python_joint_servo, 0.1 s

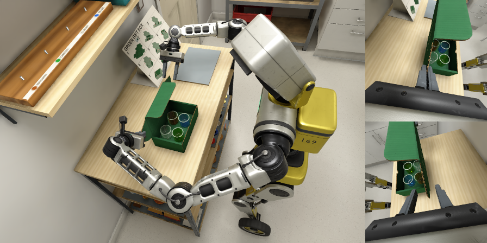R joints 85 45 -81 65 126 -78 -73, 555 -190 1052, 2 70 -71, 100 -1 1, 46. L joints 68 34 -49 65 102 -88 -65, 559 148 1043, 0 -71 -71, -100 2 -1, 2. Torso joints 448. Base. Camera 120 565 1892, 28 -50 -82, -94 -31 -13
right.servo_j([1.480, 0.779, -1.408, 1.141, 2.206, -1.356, -1.272])
right.gripper.move(0.046)
left.servo_j([1.187, 0.591, -0.848, 1.137, 1.781, -1.540, -1.142])
left.gripper.move(0.002)
torso.move(0.448)
base.move(0.000, 0.000, 0.000)

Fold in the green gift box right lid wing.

right.servo_j([1.476, 0.778, -1.406, 1.137, 2.208, -1.354, -1.278])
right.gripper.move(0.043)
left.servo_j([1.187, 0.591, -0.848, 1.139, 1.781, -1.540, -1.141])
left.gripper.move(0.000)
